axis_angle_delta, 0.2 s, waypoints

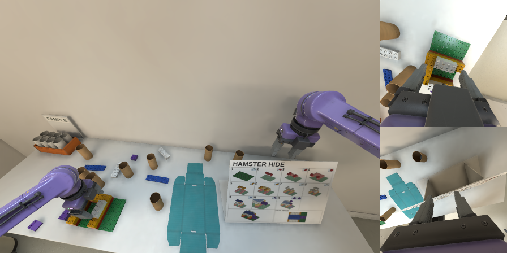R 421 -357 308, 0 0 -100, -26 -97 0, 51. L 333 393 107, 0 0 -100, -100 0 0, 83. Base. Camera 133 -2 717, 74 -2 -68, -3 -100 0

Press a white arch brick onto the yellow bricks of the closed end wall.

right position: 0.0 0.0 0.0; rotation: -0.32 -0.04 -0.95 0.3; gripper: 5.2
left position: 2.1 -0.6 2.4; rotation: 0.00 0.00 1.00 28.4
